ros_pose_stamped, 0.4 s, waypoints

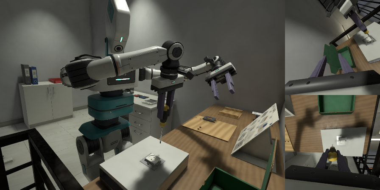R 471 -42 1086, -15 16 -98, -18 -97 -13, 33. L 639 140 1183, 39 -78 -48, -81 -4 -58, 50. Base. Camera 784 -521 1296, -66 72 -23, 73 68 4
right_pose: {position: {x: 0.4708, y: -0.0415, z: 1.0864}, orientation: {x: -0.990, y: 0.086, z: 0.082, w: 0.073}}
right_gripper: {position: 0.0326}
left_pose: {position: {x: 0.6385, y: 0.1399, z: 1.1830}, orientation: {x: 0.523, y: -0.684, z: 0.499, w: 0.098}}
left_gripper: {position: 0.0504}
base: {forward: 0.0000, left: 0.0000, turn_left: 0.000}

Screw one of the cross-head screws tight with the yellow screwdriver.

right_pose: {position: {x: 0.4586, y: -0.0531, z: 1.0618}, orientation: {x: -0.997, y: -0.079, z: 0.002, w: 0.002}}
right_gripper: {position: 0.0226}
left_pose: {position: {x: 0.6386, y: 0.1401, z: 1.1833}, orientation: {x: 0.523, y: -0.684, z: 0.499, w: 0.098}}
